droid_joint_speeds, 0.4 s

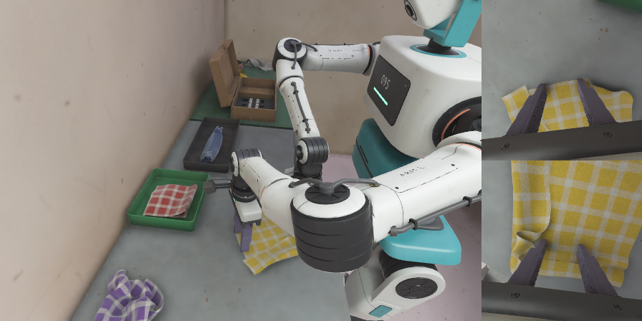R joints 93 -8 -118 102 87 -62 79, 286 74 17, 0 0 -100, 50 -86 0, 53. L joints 85 34 -109 100 -99 69 91, 436 142 14, 0 0 -100, 38 -92 0, 53. Torso joints 388. Base. Camera 408 623 624, 7 -81 -58, -99 -12 4

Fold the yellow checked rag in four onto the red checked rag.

[0.00, -0.01, -0.01, -0.01, 0.00, 0.01, 0.00, 0.58, -0.01, -0.01, 0.00, -0.01, 0.00, 0.00, 0.00, 0.60, 0.002, 0.000, 0.000, 0.000]
